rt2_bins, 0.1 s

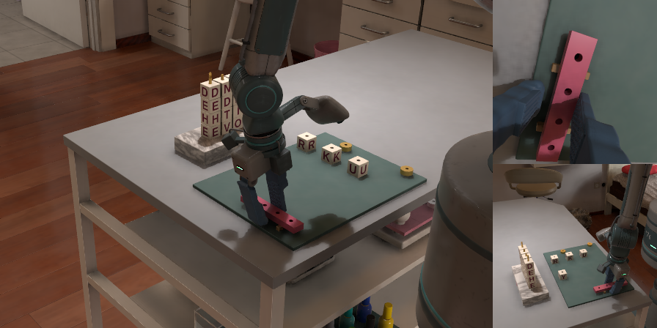R 424 146 31, 2 -24 -97, 8 -97 24, 33. Base. Camera -387 827 679, 70 -53 -47, -59 -81 2

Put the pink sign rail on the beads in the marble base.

0 128 128 128 128 128 128 203 128 128 128
